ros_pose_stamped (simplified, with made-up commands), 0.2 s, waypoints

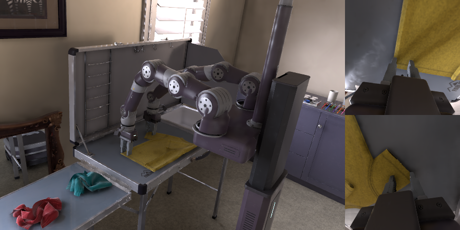R 588 -142 804, 0 0 -100, 100 -5 0, 37. L 523 133 806, 0 0 -100, -100 3 0, 29. Base. Camera -388 1158 1580, 50 -78 -37, -81 -58 11
right_pose: {position: {x: 0.5878, y: -0.1425, z: 0.8044}, orientation: {x: 0.724, y: 0.690, z: -0.001, w: 0.001}}
right_gripper: {position: 0.0371}
left_pose: {position: {x: 0.5229, y: 0.1334, z: 0.8060}, orientation: {x: 0.697, y: -0.717, z: -0.001, w: 0.001}}
left_gripper: {position: 0.0294}
base: {forward: 0.0000, left: 0.0000, turn_left: 0.000}

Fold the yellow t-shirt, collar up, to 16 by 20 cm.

right_pose: {position: {x: 0.5875, y: -0.1425, z: 0.8008}, orientation: {x: 0.724, y: 0.690, z: 0.001, w: -0.002}}
right_gripper: {position: 0.0341}
left_pose: {position: {x: 0.5228, y: 0.1334, z: 0.8029}, orientation: {x: 0.697, y: -0.717, z: -0.001, w: 0.001}}
base: {forward: 0.0000, left: 0.0002, turn_left: 0.000}
